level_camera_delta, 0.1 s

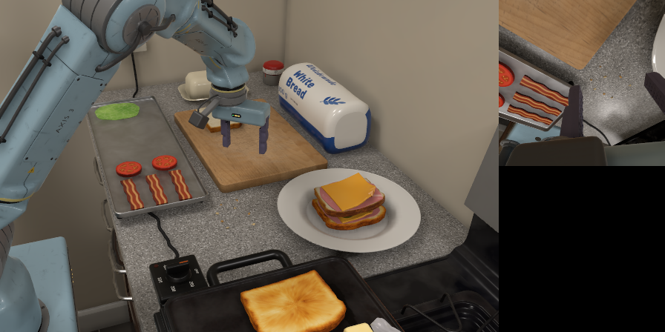R -34 516 931, 1 100 1, 93 -1 -36, 64. Base. Camera 626, 1 52 85, 100 -1 0

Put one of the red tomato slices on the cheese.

R449508520500499500500 B500500500
